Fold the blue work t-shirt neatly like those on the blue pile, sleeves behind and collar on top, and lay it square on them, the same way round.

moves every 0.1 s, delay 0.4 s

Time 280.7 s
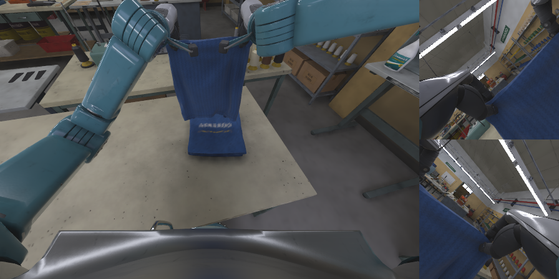C554 R525540375500576564500436576003t516532625i522549625m507550626e586498292 L475542375500577564500564423003t512469624i521453625m505450627e422567299 E500554

hold
hold
hold
hold
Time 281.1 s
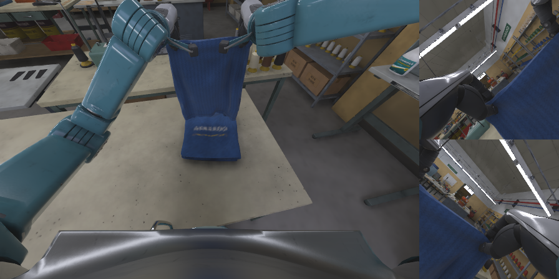C554 R525540375500576564500436576003t516532625i522549625m507550626e587498293 L475542375500577564500564423003t512469624i521453625m505450627e423567300 E500554

hold
hold
hold
hold
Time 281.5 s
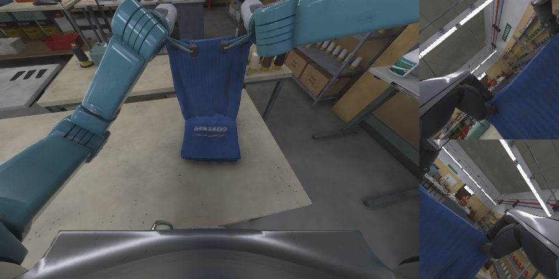C554 R525540375501576565500435576003t516532625i522549625m507550626e588498293 L475541375500577564500564423003t512469624i521453625m505450627e424567300 E500554

hold
hold
hold
hold
